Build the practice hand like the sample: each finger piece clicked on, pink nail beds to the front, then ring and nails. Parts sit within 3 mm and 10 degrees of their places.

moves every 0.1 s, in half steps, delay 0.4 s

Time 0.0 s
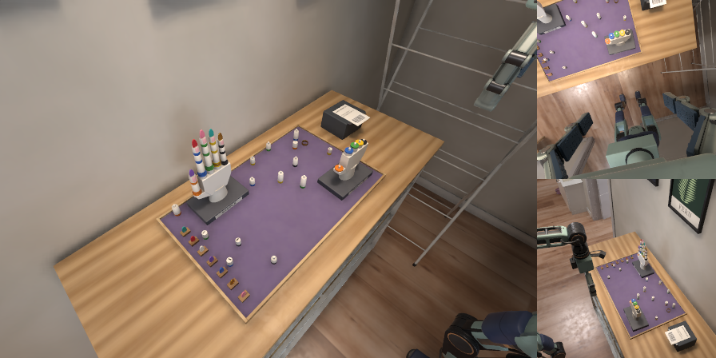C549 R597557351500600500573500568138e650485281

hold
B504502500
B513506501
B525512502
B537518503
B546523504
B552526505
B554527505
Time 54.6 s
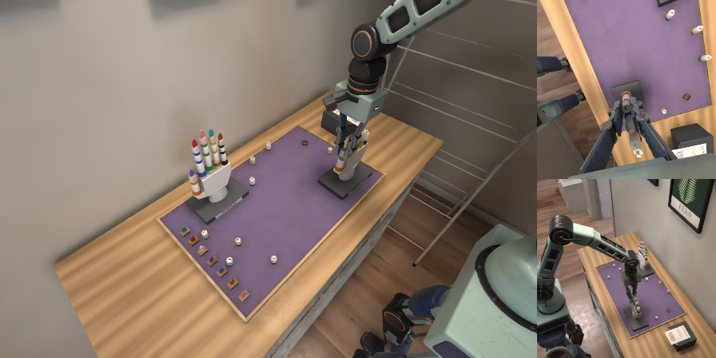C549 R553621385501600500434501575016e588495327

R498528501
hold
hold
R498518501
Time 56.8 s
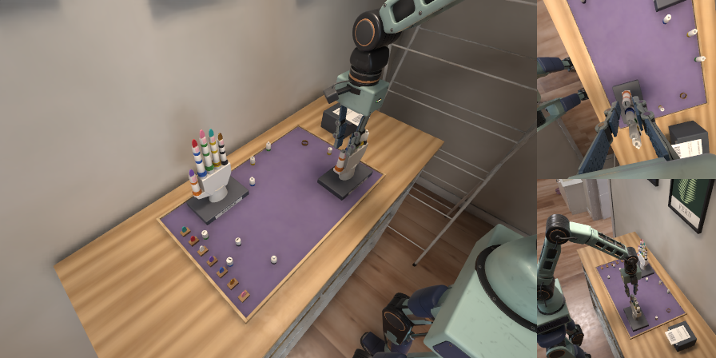C549 R552614384501600500434501575028e590493324

R440540422
R441538424499500503500
R440540422
R441540424
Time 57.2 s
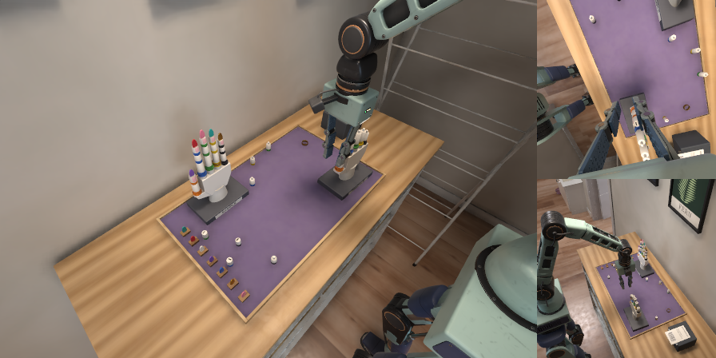C549 R542615371501600500434501575028e587492319

R441542424e450516488
R442542426
R442544426
R443546427500498500500
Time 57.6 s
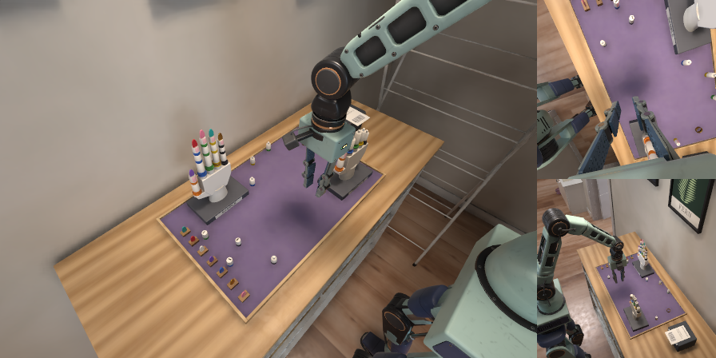C549 R529624354500600500434500575028e580493317

R444550429
R452552438
R471546461
R487534487499500503500
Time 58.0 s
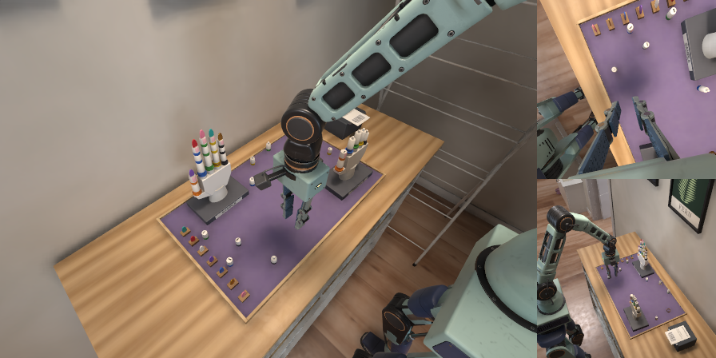C549 R516633337501600500434500575028e568497315

R499518498
hold
R500500500
hold
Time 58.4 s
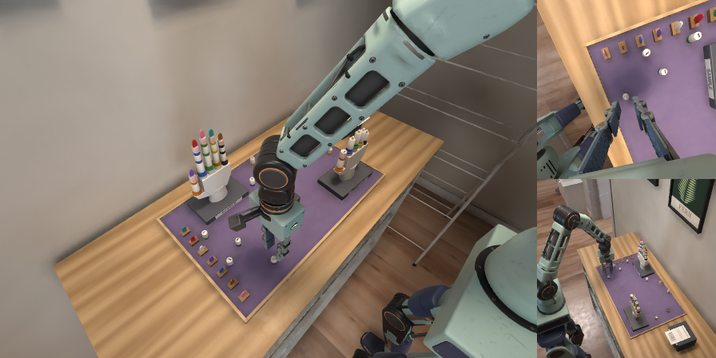C549 R505644325501600501433500575028e556504312

R500502500
R500514500
R500528500
R500530500
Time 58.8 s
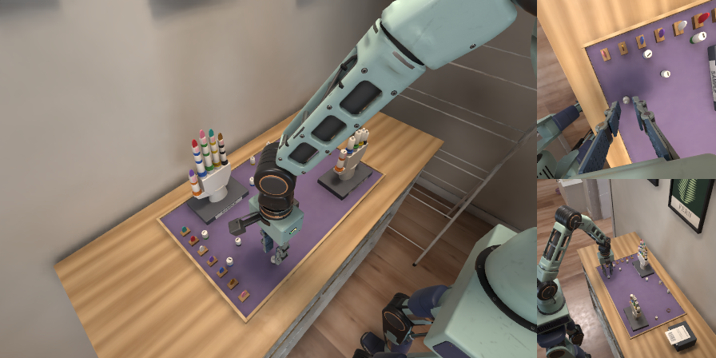C549 R505647324500600500433500575028e555505313

R500526500
R502518499
R500510500
R500504500
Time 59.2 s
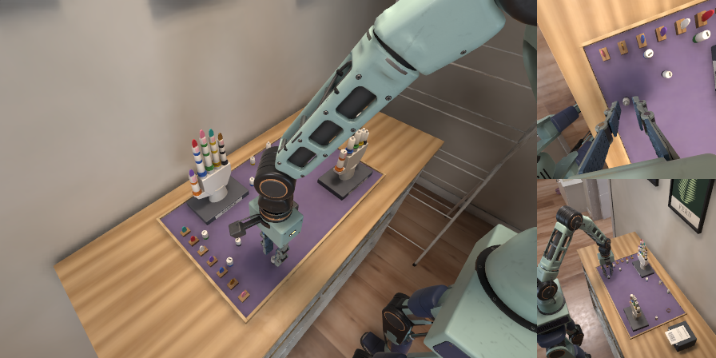C549 R505650324500600500433500575028e553507313

hold
R500500500500500500472
hold
hold
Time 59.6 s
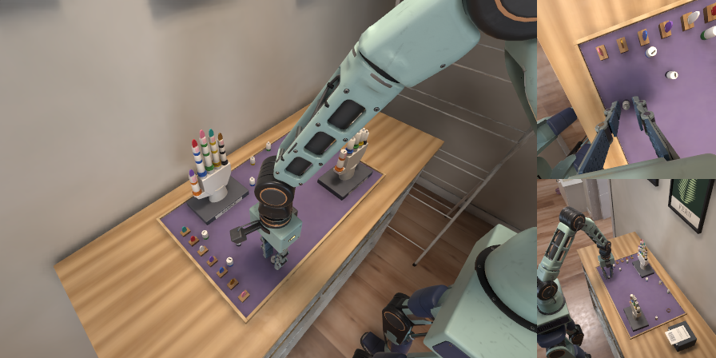C549 R505654324500600500433500575028e550510314

hold
hold
hold
R502498499
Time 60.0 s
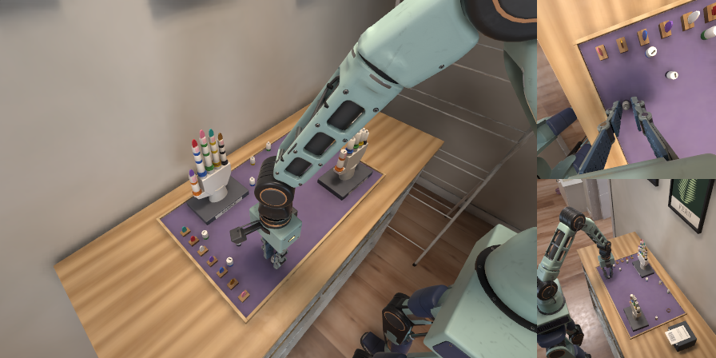C549 R505654324500600500433500575017e550510314

R509486504
R520472509
R543460523
R567452539
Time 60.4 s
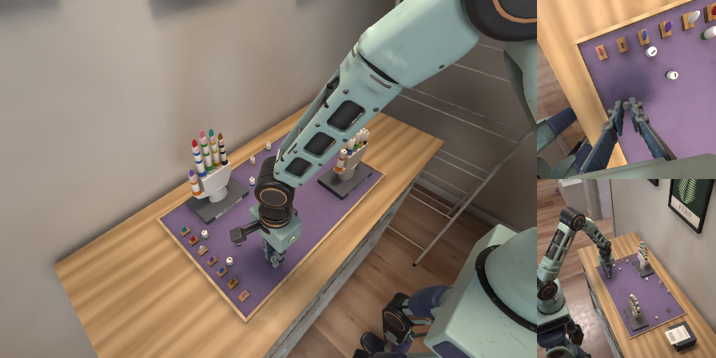C549 R505654324500600500433500575014e550510314

R576448547
R578446550
R577450551
R575450557
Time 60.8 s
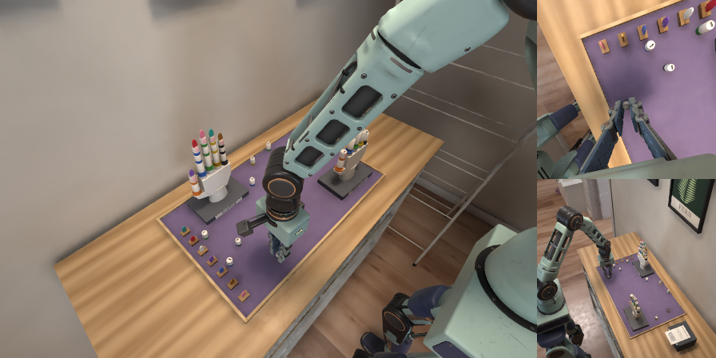C549 R510649327500600500433500575014e556505314

R573450561
R570448563
R565448566
R563450567
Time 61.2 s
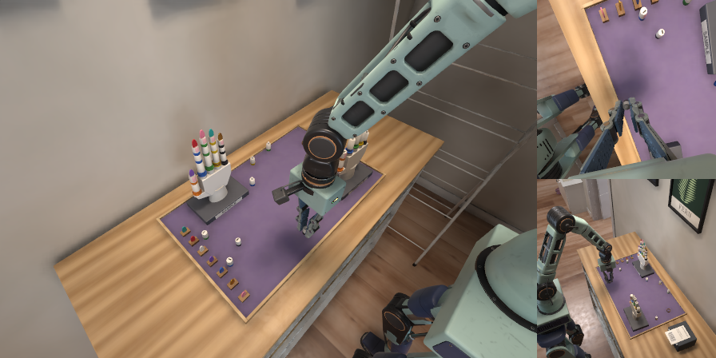C549 R527637337499600500433500575014e573495316

R561450571
R557450573
R554450575
R550450580
